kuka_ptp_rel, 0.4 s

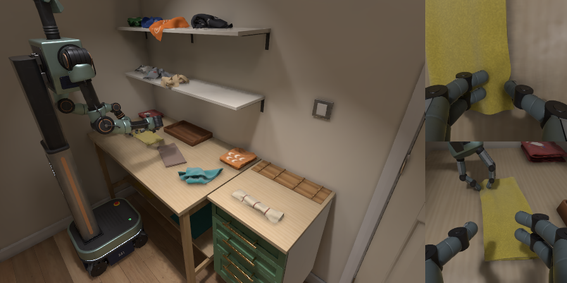R joints -2 9 82 68 -79 -10, 420 -100 122, 11 84 -53, 99 -9 6, 44, tips 0 -31 146, 12 30 147, -12 30 147. L joints -13 -8 90 12 -60 -13, 406 116 23, 31 -30 -90, -94 5 -34, 19, tips 0 18 145, 12 -17 147, -12 -19 147. Torso joints 878. Base. Camera -255 -1495 816, 60 65 -48, 72 -69 -3

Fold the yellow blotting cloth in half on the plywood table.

R: GRIP(44.2)
L: PTP_REL {A1 0.28, A2 0.24, A3 -0.30, A4 0.77, A5 0.86, A6 -0.46}
L: GRIP(6.4)
L: SET_thumb({thumb_x 0.0, thumb_y -5.8, thumb_z 0.1})
L: SET_index({index_x 0.0, index_y 4.2, index_z -0.1})
L: SET_middle({middle_x 0.0, middle_y 5.4, middle_z 0.2})
